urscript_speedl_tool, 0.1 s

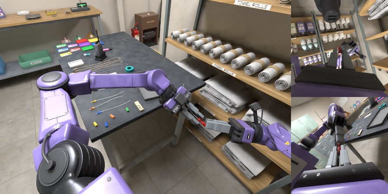R 229 415 308, -96 2 26, 24 51 83, 11. L 189 406 326, 74 45 -50, 67 -40 63, 18. Camera 554, 0 68 74, 100 0 0

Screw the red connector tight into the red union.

speedl(in_tool([0.000, 0.000, 0.000, 0.00, 0.00, 0.00]), a=5) # right
rq_move(241) # right
speedl(in_tool([0.000, 0.001, 0.000, 0.09, 0.02, -1.89]), a=5) # left
rq_move(206) # left
